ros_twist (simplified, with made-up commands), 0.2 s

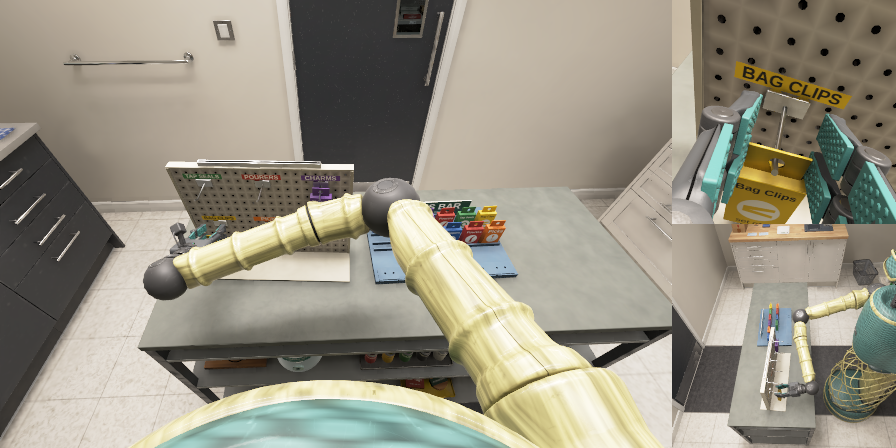R 677 366 162, 91 1 -42, 1 -100 0, 43. Base. Camera 130 3 795, 69 2 -73, 3 -100 0

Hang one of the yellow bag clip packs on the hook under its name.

twist: {linear: {x: 0.065, y: 0.000, z: -0.013}, angular: {x: 0.00, y: -0.09, z: -0.01}}
gripper: {position: 0.041}
cmd_vel: {linear: {x: 0.000, y: 0.000}, angular: {z: 0.00}}
